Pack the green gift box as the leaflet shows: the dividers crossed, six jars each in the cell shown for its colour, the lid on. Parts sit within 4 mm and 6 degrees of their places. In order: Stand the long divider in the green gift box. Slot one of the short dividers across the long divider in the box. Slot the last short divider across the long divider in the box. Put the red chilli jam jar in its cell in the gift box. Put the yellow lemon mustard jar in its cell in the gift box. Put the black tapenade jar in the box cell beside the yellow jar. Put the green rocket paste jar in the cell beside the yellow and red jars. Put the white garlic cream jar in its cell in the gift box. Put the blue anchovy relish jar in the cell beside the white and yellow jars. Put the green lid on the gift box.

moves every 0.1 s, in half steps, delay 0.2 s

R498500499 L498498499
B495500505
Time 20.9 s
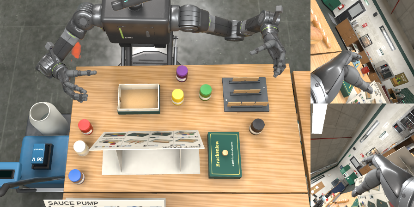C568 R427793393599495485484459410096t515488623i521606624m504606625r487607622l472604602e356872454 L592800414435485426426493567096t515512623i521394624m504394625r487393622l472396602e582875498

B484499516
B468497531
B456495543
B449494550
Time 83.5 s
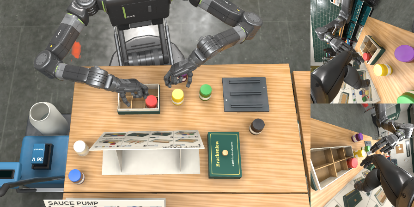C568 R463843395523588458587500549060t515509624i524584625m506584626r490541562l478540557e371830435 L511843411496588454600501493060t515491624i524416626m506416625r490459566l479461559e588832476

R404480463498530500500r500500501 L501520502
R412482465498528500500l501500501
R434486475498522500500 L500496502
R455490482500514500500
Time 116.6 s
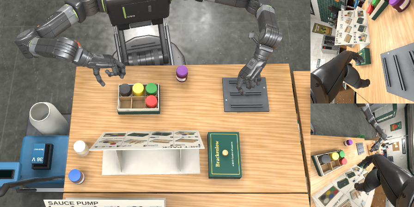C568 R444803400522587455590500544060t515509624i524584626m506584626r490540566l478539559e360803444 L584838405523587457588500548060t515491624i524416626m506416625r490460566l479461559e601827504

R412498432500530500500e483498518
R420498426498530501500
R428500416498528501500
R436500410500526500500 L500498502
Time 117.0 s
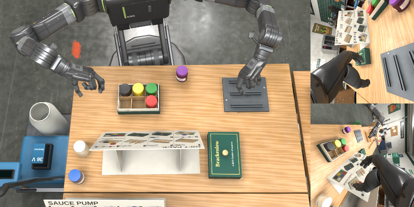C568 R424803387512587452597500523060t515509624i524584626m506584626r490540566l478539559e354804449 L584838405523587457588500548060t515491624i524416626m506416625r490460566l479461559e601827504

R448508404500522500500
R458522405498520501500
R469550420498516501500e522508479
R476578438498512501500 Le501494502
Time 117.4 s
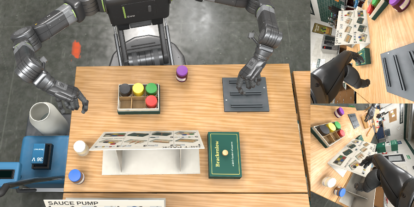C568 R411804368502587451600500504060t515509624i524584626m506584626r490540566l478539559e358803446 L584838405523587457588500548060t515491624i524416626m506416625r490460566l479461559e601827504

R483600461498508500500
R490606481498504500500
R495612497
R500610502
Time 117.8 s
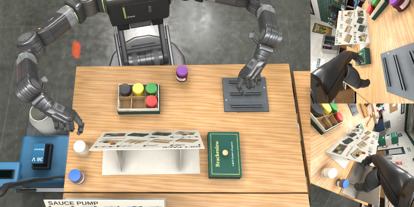C568 R405819354497587450600500495060t515509624i524584626m506584626r490540566l478539559e360807443 L584837405523587457588501548060t515491624i524416626m506416625r490460566l479461559e601826505

R501606502
R501596502e486536513
R500572502
R499548504
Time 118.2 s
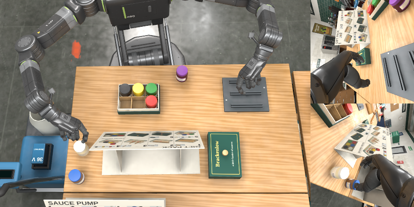C568 R405842354497586450600500494060t515509624i524584626m506584626r490540566l478539559e356819445 L584838405523587457588500548060t515491624i524416626m506416625r490460566l479461559e601826505

R500524502
hold
hold
hold
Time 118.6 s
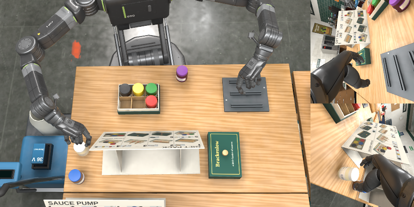C568 R405854354497586450600500494060t515509624i524584626m506584626r490540566l478539559e354823447 L584838406523587457588500548060t515491624i524416626m506416625r490460566l479461559e601826505

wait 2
R501498502
hold
R501498502
hold
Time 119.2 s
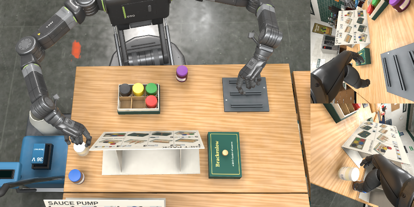C568 R405854354497586450600500494060t515509624i524584626m506584626r490540566l478539559e354823447 L584838405523587457588500548060t515491624i524416626m506416625r490460566l479461559e601826505

hold
R500506500
R499516496
R498526493498502500500
R499528496
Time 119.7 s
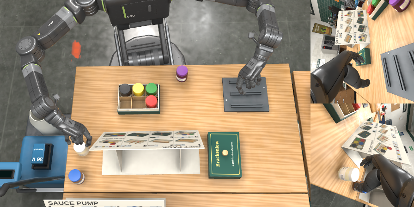C568 R405854354497586450600500494060t515509624i524584626m506584626r490540566l478539559e354823447 L584838405523587457588500548060t515491624i524416626m506416625r490460566l479461559e601826505

R498526501
R500518502
R500510502
hold
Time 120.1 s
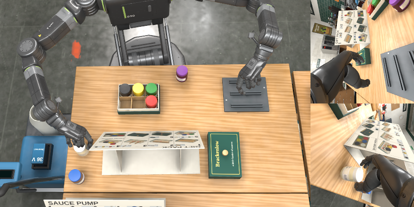C568 R405860352497586449600500494060t515509624i524584626m506584626r490540566l478539559e354825447 L584838405523587457588500548060t515491624i524416626m506416625r490460566l479461559e601826505

hold
R500498502
hold
Rt500505500i500496500m500495500
hold
Rt500505500i500496500m500495500
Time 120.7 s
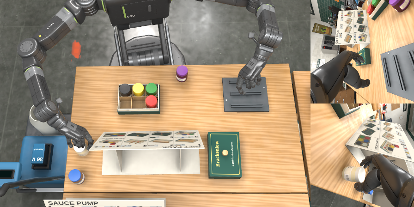C568 R405862352497586449600500494060t515509624i524584626m506584626r490540566l478539559e354826447 L584838405523587457588500548060t515491624i524416626m506416625r490460566l479461559e601826505

Rt500504500i500495500m500495500
Rt500499500i500494500m500495500
Rt500499500i500494500m500495500
Rm500499500
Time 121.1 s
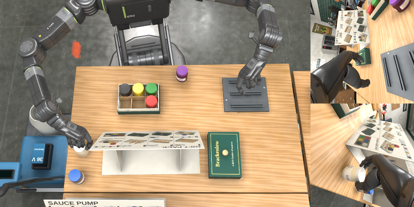C568 R405862352497586449600500494049t515514624i524578626m506577626r490540566l478539559e354826447 L584838405523587457588500548060t515491624i524416626m506416625r490460566l479461559e601826505

Rt501510499i499496499m500497499r500500499
Rt501520497i499493498m500493497r500500497l501500497
Rt502526495i499490497m500490496
R500488502t502524496i499489498m500490497r500500497
R500470502t502524496i498487498m500488497r500500497l500500498
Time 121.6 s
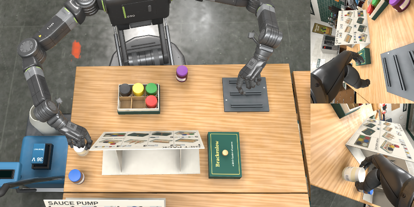C568 R405862352497586449600500494045t515514624i524575626m506575625r490540565l479539559e354826447 L584838405523587457588500548060t515491624i524416626m506416625r490460566l479461559e601826505

R500442502l500500498
R500414502r500500497l500501498
R500394502e511456488
R501388502t501524495r500501497l500501498e517452484
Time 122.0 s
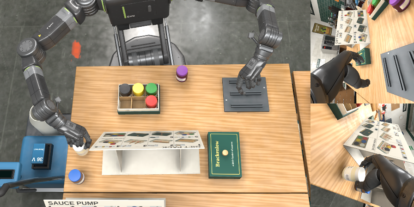C568 R405857352497586449600500494044t515515624i524575626m506574625r490540561l479539555e355824446 L584838405523587457588500548060t515491624i524416626m506416625r490460566l479461559e601826505

R500384502e521448483
R500384502e525448484
R499382504r499501498l500501498e529442483
R501382504
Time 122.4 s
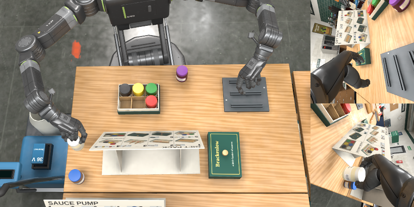C568 R405835352497586449600500494044t515515624i524575626m506574625r490541558l479541553e358815444 L584838405523587457588500548060t515491624i524416626m506416625r490460566l479461559e601826505

R503382505
R508388510
R521392524500498500500
R535404542500496500500
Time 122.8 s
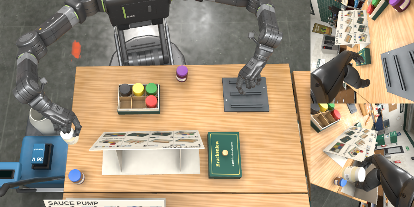C568 R405811353497586449600500494044t515515624i524574626m506574625r490542556l478542551e364804441 L584837405523587457588500548060t515491624i524416626m506416625r490460566l479461559e601826505

R553424561500494500500e506464510
R564450574500494500500e488482515
R571474580500494500500e479494517
R574486585500494500500
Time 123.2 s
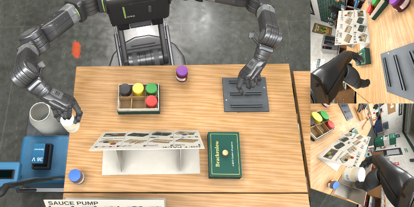C568 R412792360498586449600500496044t515515624i524574626m506574625r490542556l478542551e369794441 L584838405523587457588500548060t515491624i524416626m506416625r490460566l479461559e601826505

R575498585500492500500
R577500586500492500500t500524495i499487497r500501500
R575506585500492498500
R572514582500494498500e492496508
